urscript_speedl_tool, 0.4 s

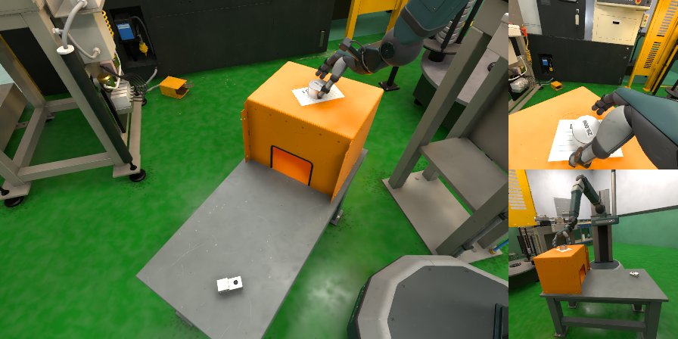R 166 436 670, -56 83 8, 14 0 99, 85, tips 16 -3 124, 21 97 126, 4 97 125. Camera 722, -3 76 65, 100 4 0

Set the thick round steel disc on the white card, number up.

speedl(in_tool([0.044, -0.001, -0.176, -0.06, 0.01, 0.08]), a=5)
rq_move(29)
set_thumb([0.000, 0.000, 0.000])
set_index([0.000, 0.000, 0.000])
set_middle([0.000, 0.000, 0.000])
